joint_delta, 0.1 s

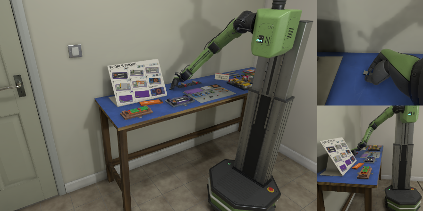R joints -33 51 63 -45 155, 142 -704 15, 33 -29 -90, -54 -84 8, 5, tips 16 33 124, 16 62 126, 6 43 74, -10 40 66. Torso joints 860. Base. Camera 1358 634 722, -56 -70 -44, -78 62 1

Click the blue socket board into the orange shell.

R507498490504493495t498504500i500496500m500500499r500500500 B500500500
